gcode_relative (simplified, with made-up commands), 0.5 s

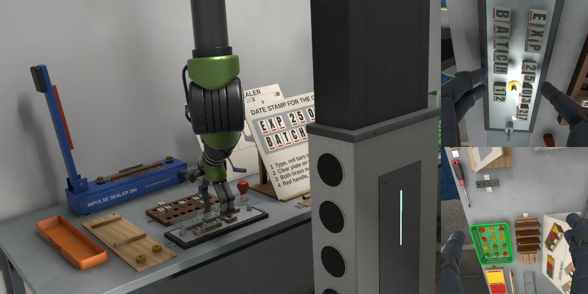R 529 -683 362, 0 0 -100, 100 0 0, 126, tips 0 -75 146, 12 74 147, -12 74 147. L 363 69 47, 0 0 -100, 100 -1 0, 67, tips 0 42 145, 12 -42 146, -12 -42 147. Base. Camera -760 778 605, 80 -53 -28, -57 -82 -9

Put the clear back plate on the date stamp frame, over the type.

T2 G91 G1 X-0.9 Y0.1 Z-4.0 A0.0 B0.0 C0.0 S51.9
